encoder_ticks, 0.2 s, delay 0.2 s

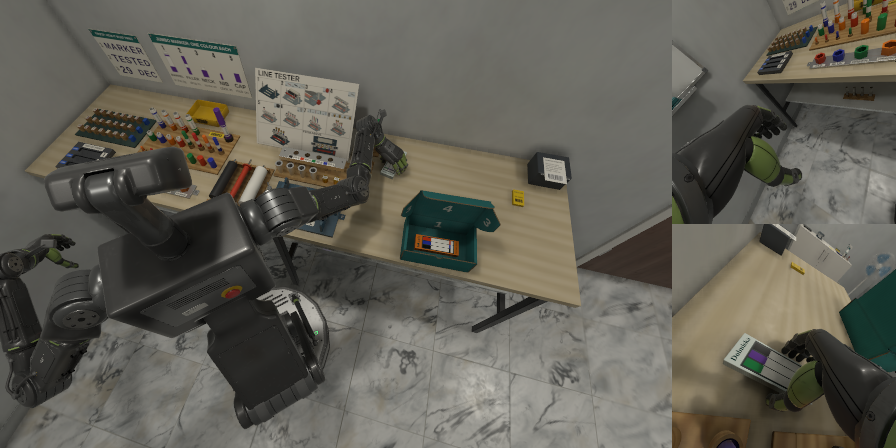R joints 17 52 18 55 -1 -100 107, 265 -760 817, 3 -14 -99, -84 -54 5, 70, tips 15 4 124, 21 89 125, 4 89 125, -12 90 122, -27 91 108. L joints -14 47 33 129 58 -83 17, 370 391 936, 6 -13 -99, -100 -6 -5, 67, tips 15 -6 125, 21 -88 125, 4 -88 125, -13 -88 121, -27 -90 109. Torso joints 415. Base. Camera -365 -174 1783, 44 -22 -87, -47 -88 -2
2242,2641,2252,2669,2032,915,3262,70,15,4,124,21,89,125,4,89,125,-12,90,122,-27,91,108,1886,2588,2422,3510,2704,1104,2238,67,15,-6,125,21,-88,125,4,-88,125,-13,-88,121,-27,-90,109,415,0,0,2048

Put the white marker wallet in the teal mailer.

2242,2641,2252,2669,2033,915,3261,49,15,12,124,21,81,125,4,80,125,-12,78,122,-27,80,109,1886,2588,2422,3510,2704,1104,2237,67,15,-6,125,21,-88,125,4,-88,125,-13,-88,121,-27,-90,109,415,0,0,2048
